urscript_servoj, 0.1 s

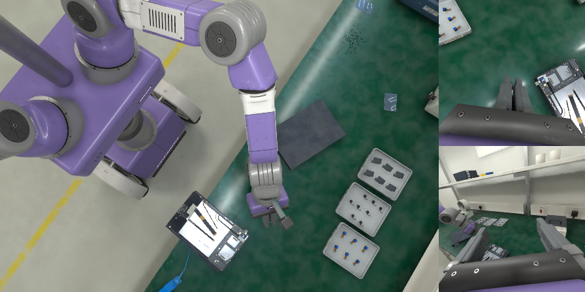R joints 39 20 -10 121 94 72 21, 463 -340 295, 86 50 -9, 50 -86 4, 94. L joints 6 64 20 84 118 -15 13, 624 2 69, 44 -37 -82, -64 -77 0, 9. Torso joints 249. Camera 470 -9 932, -9 12 -99, 82 57 0
servoj([0.6874, 0.3504, -0.1692, 2.1093, 1.6355, 1.2582, 0.3676]) # right
rq_move(0) # right
servoj([0.1015, 1.1084, 0.3410, 1.4587, 2.0522, -0.2661, 0.2237]) # left
rq_move(231) # left
set_torso([0.249])

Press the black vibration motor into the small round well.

servoj([-0.0582, 1.1019, 0.2383, 1.4902, 2.0181, -0.2179, 0.3930]) # left
rq_move(237) # left
